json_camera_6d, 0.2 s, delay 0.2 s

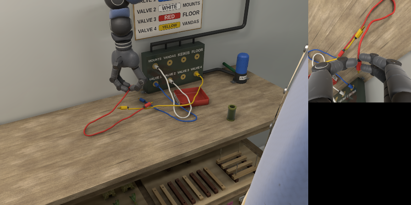R -99 -52 1125, 6 83 55, -92 -16 35, 5, tips 0 -17 159, 15 7 161, -15 13 160. Camera 650, -3 -86 -52
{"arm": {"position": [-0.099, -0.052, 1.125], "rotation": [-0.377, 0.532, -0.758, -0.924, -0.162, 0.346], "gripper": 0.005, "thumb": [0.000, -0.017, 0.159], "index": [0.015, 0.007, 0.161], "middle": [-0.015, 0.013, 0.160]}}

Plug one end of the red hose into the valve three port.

{"arm": {"position": [-0.107, -0.013, 1.022], "rotation": [-0.240, 0.549, -0.801, -0.970, -0.094, 0.226], "gripper": 0.000, "thumb": [0.000, -0.008, 0.154], "index": [0.015, 0.000, 0.157], "middle": [-0.015, 0.007, 0.157]}}
